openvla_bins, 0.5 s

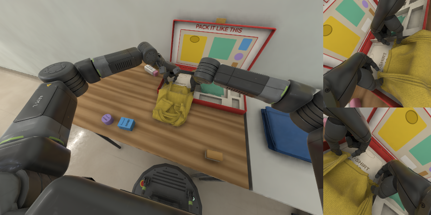R 167 -111 590, 4 53 85, 20 -84 51, 14, tips 15 27 124, 16 68 126, 6 44 74, -10 40 66, -21 39 60. L 54 -152 622, 7 54 84, -89 41 -19, 14, tips 14 -27 125, 15 -67 125, 6 -44 74, -10 -40 67, -21 -39 60. Base. Camera 456, -4 -56 -83

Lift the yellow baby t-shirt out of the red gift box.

127 127 127 128 128 128 4 129 133 127 129 122 127 128 128 127 128 128 128 128 128 127 128 127 127 128 128 128 0 129 117 125 129 138 125 128 128 126 128 128 127 128 128 127 128 128 128
